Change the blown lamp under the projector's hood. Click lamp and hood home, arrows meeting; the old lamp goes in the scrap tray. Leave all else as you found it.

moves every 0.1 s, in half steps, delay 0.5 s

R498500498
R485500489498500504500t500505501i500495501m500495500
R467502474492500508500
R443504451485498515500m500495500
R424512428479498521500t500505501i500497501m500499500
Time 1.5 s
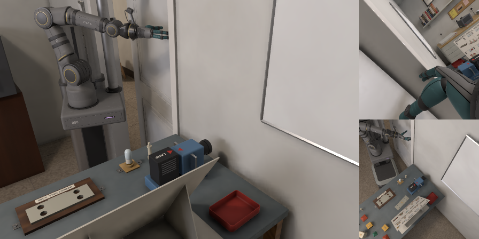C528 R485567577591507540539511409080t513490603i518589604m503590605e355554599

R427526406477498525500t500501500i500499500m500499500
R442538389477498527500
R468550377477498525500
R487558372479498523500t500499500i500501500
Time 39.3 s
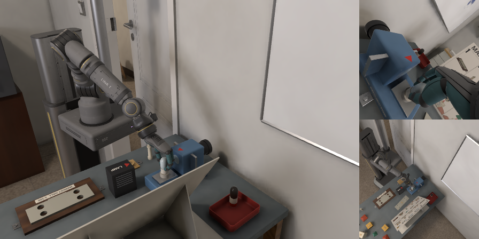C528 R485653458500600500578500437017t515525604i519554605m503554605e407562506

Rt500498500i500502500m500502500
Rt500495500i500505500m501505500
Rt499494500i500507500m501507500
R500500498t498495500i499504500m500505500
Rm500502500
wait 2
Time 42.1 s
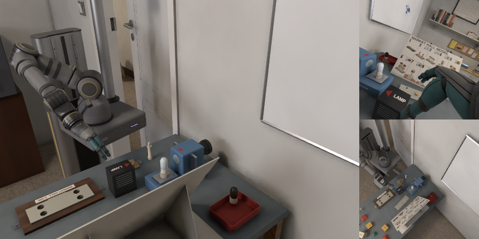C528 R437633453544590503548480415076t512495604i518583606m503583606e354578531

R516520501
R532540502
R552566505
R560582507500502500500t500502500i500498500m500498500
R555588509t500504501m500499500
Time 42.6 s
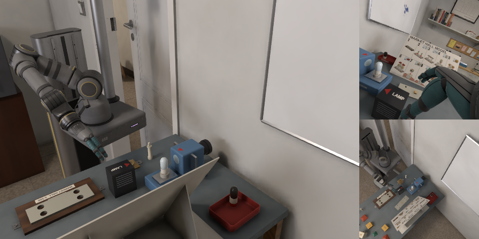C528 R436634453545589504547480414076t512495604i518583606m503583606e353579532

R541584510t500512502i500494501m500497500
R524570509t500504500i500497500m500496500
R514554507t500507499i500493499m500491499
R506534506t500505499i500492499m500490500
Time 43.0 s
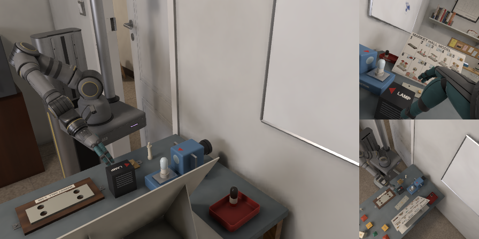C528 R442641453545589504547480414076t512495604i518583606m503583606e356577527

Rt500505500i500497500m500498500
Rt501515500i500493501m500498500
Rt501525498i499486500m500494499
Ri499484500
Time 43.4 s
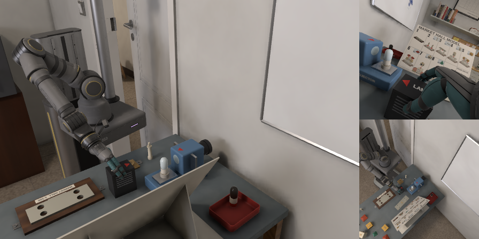C528 R449656455545589503546480414062t513503605i518577606m503578605e368571515

Rt501526496i499481499m500490499
Rm500490499
Rt501527496
hold
hold
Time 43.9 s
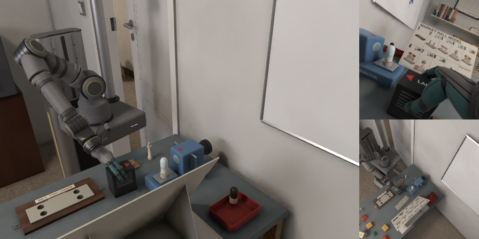C528 R449658456545589503546480414055t513506605i518574605m503574605e369571514

R502480500
R502456500
R502420498
R500396498
R500378498
R502372500e465504556
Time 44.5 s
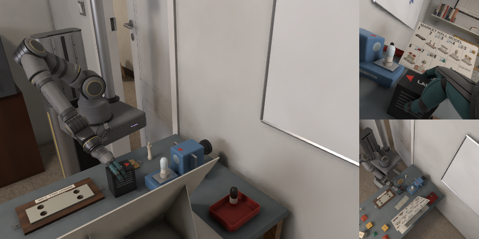C528 R449658456545589504546480414054t513506605i518573605m503573605e369571514

R512372499e476504543
R528380501500498498500e495496524
R562412505500496498500e530474498
R596448507500494500500e563456477
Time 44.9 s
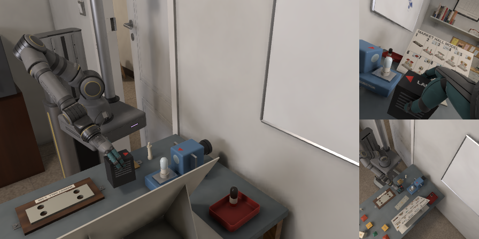C528 R449642456545589503546480414054t512506605i518572605m503572605e365568524

R621478510500494500500e590448463
R629494509500494500500e604450463
R625500510e604458467
R613504508500496498500e599468471
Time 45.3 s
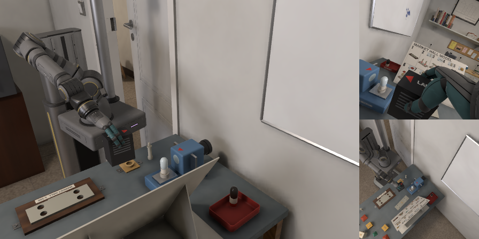C528 R453621456545589504547480414054t512506605i518572605m503572605e364567529

R580514506e577480480
R548524504500498500500
R520524501
R508516500t503528496
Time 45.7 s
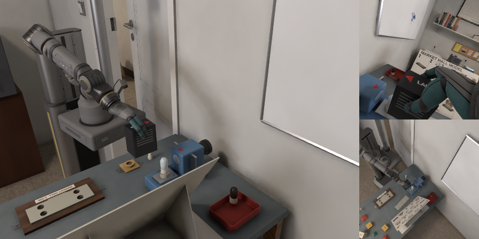C528 R474619457544589506550481416054t512506605i518572605m503572605e380559523

R502508498
R500504498
hold
hold
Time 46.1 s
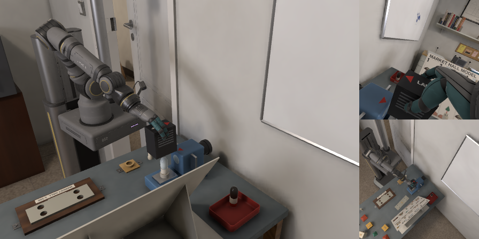C528 R485622458544589506551481416054t512506605i518572605m503572605e391556520

hold
R500522500502498502500
R500548498504498502500
R502574498
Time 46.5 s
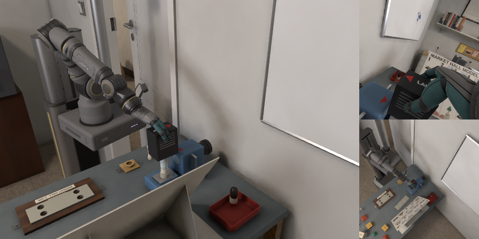C528 R485623458545589506551480416054t513506605i518572605m503572605e392556519

R502586498
R500584500
R500572500
R498554500
R500538500
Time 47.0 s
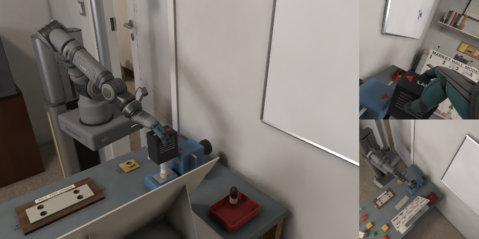C528 R485628458544589508552482416054t513506605i518572605m503572605e393556518

R500526498
R500520498
R500514498
hold
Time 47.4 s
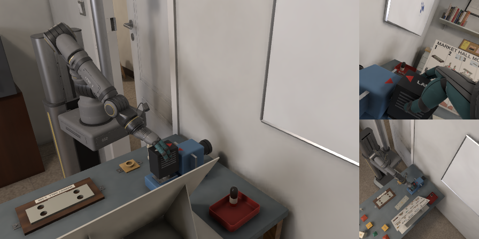C528 R485642458544589508552482416054t513506605i518572605m503572605e399558513

hold
hold
Rt501533493i499481498m501490498
Rt503546486i499472495m501485497
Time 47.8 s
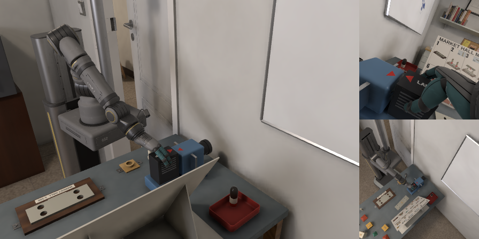C528 R485647458544589508552482416054t513506605i518572605m503572605e403559511

R500506500t503547484i499471494
R500512500t504548483i500469493m500483496
R500520500m500482496
R500524500
R500530500
R500534500
R500538502
R502542502
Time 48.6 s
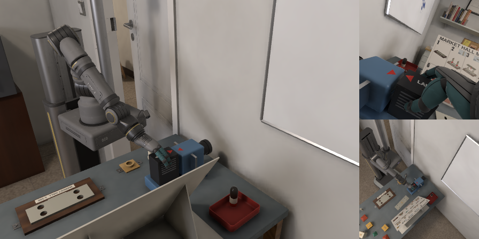C528 R485648458544590508552482416052t513507605i518572605m504572605e403559510

R502542502
hold
hold
R500524504
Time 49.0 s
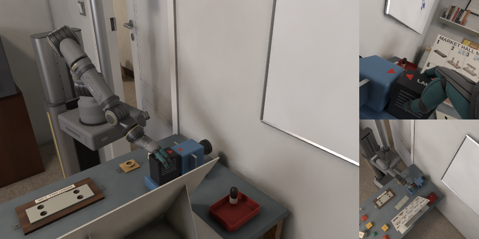C528 R485649458544589508552482417052t515506605i520572605m504572605e403560509

R500516504
R500508504
R500502504
R500498504
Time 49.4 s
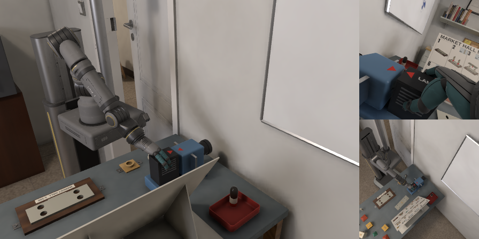C528 R485650458544589508552482417052t516506604i520571605m504571604e404561508

R500494502
R500494502498500500500
hold
hold
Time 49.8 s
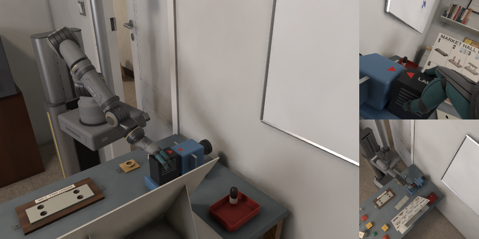C528 R485650458543590509552483417052t515506604i520571605m504571605e403560509

hold
Rt503538491i498477497m500487498
Rt501514500i499492500m500496500
Rt500499500i501500500m500501500
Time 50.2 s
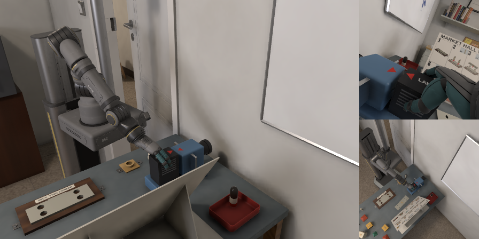C528 R485649458543590509552484416052t514506605i519571605m503571605e403560509

R498498502498500498500t500499500i501501500
Rt500499500i501501500m500502500
Rt500499500i500501500m500502500
Rt500495499i500504500m501505500
Rt500491499i500510500m501510500
Rt500494500i499510500
Rt499498500i499508500m500504500
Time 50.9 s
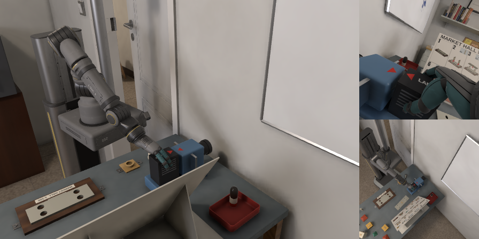C528 R485649458543590509552483416057t514504605i519574605m503574605e403560509

R500496498t499499500i499506499m500502500
R496480494t499496500i499506498m500503500
R490458493t500496500m500502500
R476430493i500499500
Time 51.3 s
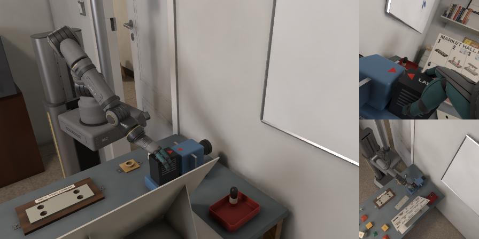C528 R485649458543590509552483417071t513498604i519582605m504581605e403560509

R458412496i500495502
R434410503i500494502
R417414512
R411424517
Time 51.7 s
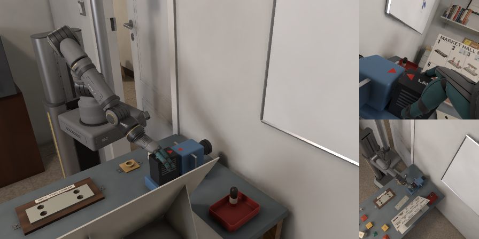C528 R485647458543590508552483417080t512494604i517592603m504585605e401559510

R415432518
R433448513
R452462510
R472478505
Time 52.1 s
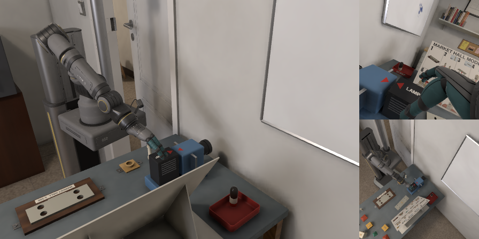C528 R479635458543590508552483416080t513493604i517588605m504586605e390559515

R486488503
hold
hold
hold
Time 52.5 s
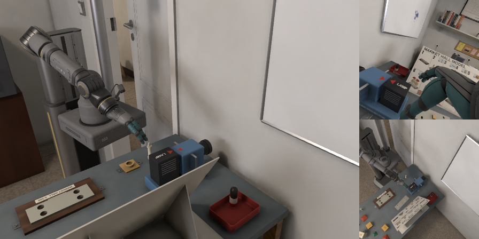C528 R463622461544590508552482416080t513493604i517586605m504586605e369564526

hold
hold
hold
hold
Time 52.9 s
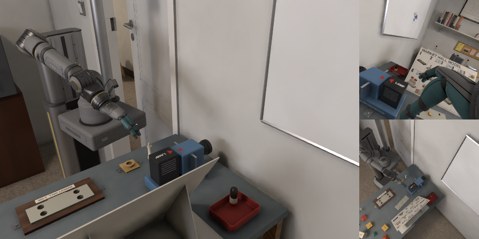C528 R461620462544590508552482417080t513493604i517586605m504586605e367565528

hold
hold
hold
hold
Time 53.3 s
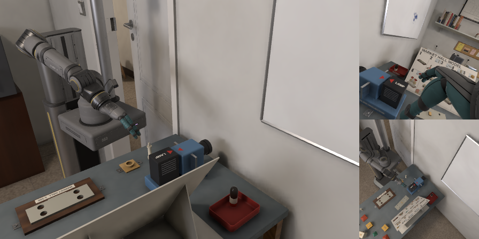C528 R461620462544590508552482417080t513493604i517586605m504586605e367565528

hold
hold
hold
hold
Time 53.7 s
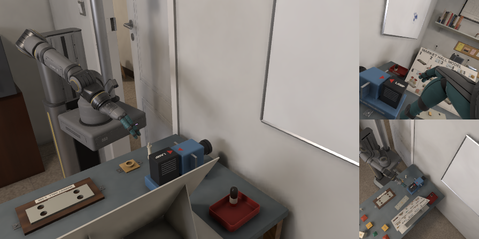C528 R461620462544590508552482417080t513493604i517586605m504586605e367565528

done
